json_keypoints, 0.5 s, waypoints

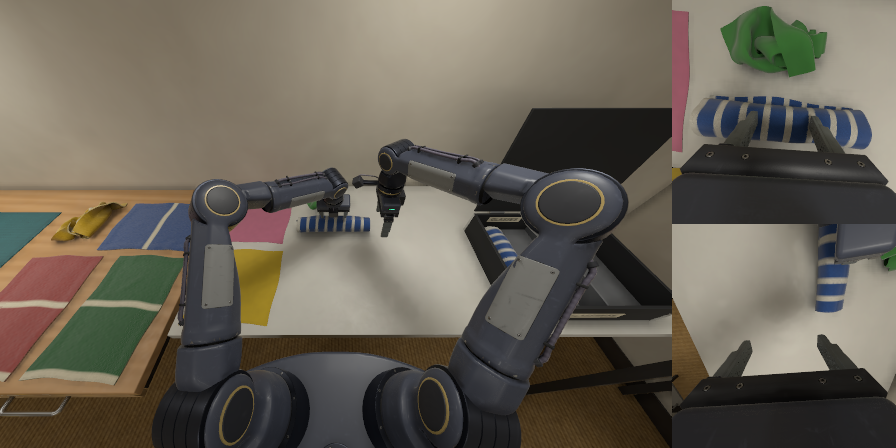R 516 -143 172, 0 0 -100, 100 1 0, 95. L 637 9 71, 34 0 -94, 1 -100 0, 75. Base. Head 0 49. Camera 52 0 687, 66 0 -75, 0 -100 0
{"right": {"points": [516.1, -142.9, 292.0, 459.1, -143.0, 171.8, 573.7, -142.4, 172.2]}, "left": {"points": [596.3, 9.1, 183.5, 637.5, -38.0, 70.7, 637.0, 56.7, 70.7]}, "base": [0.0, 0.0, 0.000], "head": [0.001, 0.851]}

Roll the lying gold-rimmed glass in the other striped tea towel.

{"right": {"points": [516.1, -142.9, 292.0, 459.2, -143.1, 171.8, 573.8, -142.5, 172.1]}, "left": {"points": [608.8, 8.5, 180.6, 650.1, -38.4, 67.7, 649.6, 56.3, 67.9]}, "base": [0.0, 0.2, 0.000], "head": [-0.002, 0.850]}
